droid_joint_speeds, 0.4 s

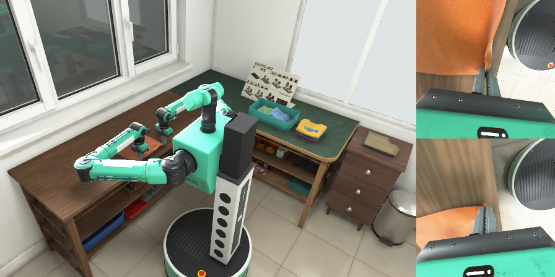R joints 86 43 -92 125 -97 88 -2, 455 -142 796, 3 0 -100, -99 10 -3, 2. L joints 84 30 -90 118 82 -89 -7, 472 62 795, 3 -1 -100, -100 8 -3, 5. Torso joints 483. Base. Camera -541 1024 1963, 40 -70 -60, -85 -53 5

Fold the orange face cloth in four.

[0.06, -0.02, 0.06, -0.11, 0.12, 0.05, -0.10, 1.00, 0.05, -0.01, 0.05, -0.07, 0.12, -0.06, -0.07, 0.94, 0.000, 0.000, 0.000, 0.000]
